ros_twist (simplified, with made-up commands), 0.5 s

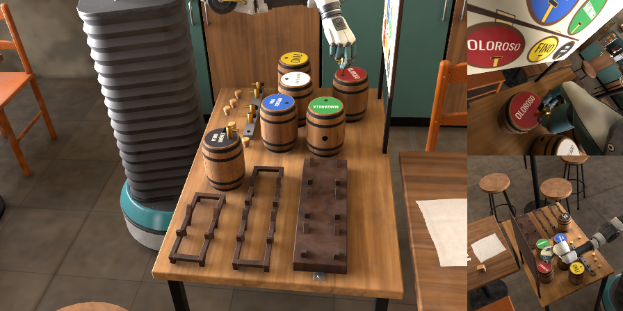R 611 -439 191, -2 1 -100, 26 -97 -1, 9, tips 15 34 124, 23 59 124, 6 56 125, -10 43 56, -22 42 51. Base. Camera 235 -1785 918, 1 80 -60, 99 -8 -10

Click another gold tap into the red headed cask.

twist: {linear: {x: -0.005, y: -0.006, z: -0.017}, angular: {x: 0.00, y: 0.00, z: 0.00}}
gripper: {position: 0.000}
thumb: {thumb_x: 0.000, thumb_y: 0.000, thumb_z: 0.000}
index: {index_x: 0.000, index_y: 0.000, index_z: 0.000}
middle: {middle_x: 0.000, middle_y: 0.000, middle_z: 0.000}
ring: {ring_x: 0.000, ring_y: 0.000, ring_z: 0.000}
little: {little_x: 0.000, little_y: 0.000, little_z: 0.000}
cmd_vel: {linear: {x: 0.000, y: 0.000}, angular: {z: 0.000}}
